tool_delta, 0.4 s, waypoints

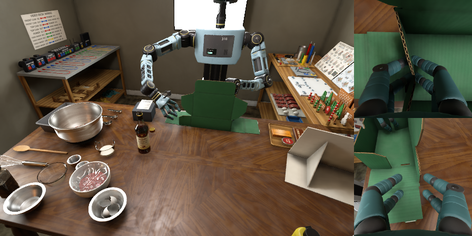R -16 626 961, 72 65 -25, -34 1 -94, 39, tips 18 -28 131, 19 28 131, -19 28 131, -19 -28 131. L 299 669 945, -7 94 -34, -98 0 21, 0, tips 20 2 129, 19 -10 129, -19 -6 128, -19 6 128. Base. Camera 1581, -1 56 83, 100 1 0

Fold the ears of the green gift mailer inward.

R510483539499490499501t500500500i500500500m500499500r500500500 L494499517500498500500t499477484i500536475m500531477r500469477 B500500500
